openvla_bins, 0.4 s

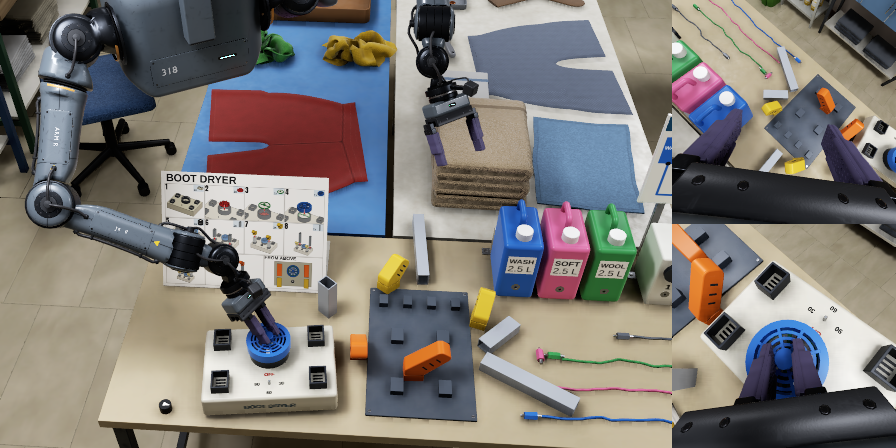R -152 247 1762, 48 83 30, -60 56 -58, 22. L 274 -157 1731, 31 93 17, -86 36 -37, 94. Base. Camera 2383, 0 -72 -69

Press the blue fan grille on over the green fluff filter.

128 128 128 128 128 128 99 128 128 128 128 128 128 255 128 128 128
